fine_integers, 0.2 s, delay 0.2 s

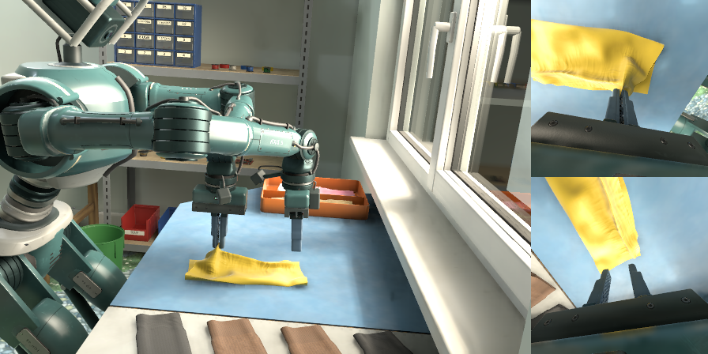R 534 -94 817, 6 1 -100, 3 100 1, 33. L 367 -72 793, 1 0 -100, -100 1 -1, 3. Base. Camera 511 -1102 1242, -5 96 -28, 100 7 6
53359,-9389,81740,392,30792,169,3289,36693,-7207,79275,-22079,22263,-61,283,0,0,0

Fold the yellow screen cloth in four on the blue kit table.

53341,-9394,81620,375,30802,159,3289,36430,-9256,80561,-22072,22265,-57,583,-9,15,1
